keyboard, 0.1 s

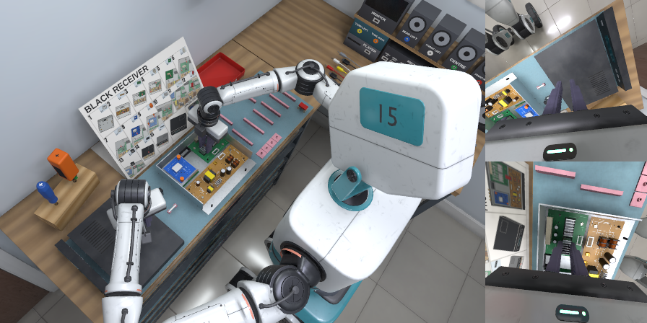R 15 1055 637, 0 100 0, 78 0 -62, 19. L -148 964 318, -5 100 7, -86 0 -52, 20. Base. Camera 1109, 12 87 48, 99 -14 0

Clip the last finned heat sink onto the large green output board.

R> f2 x19
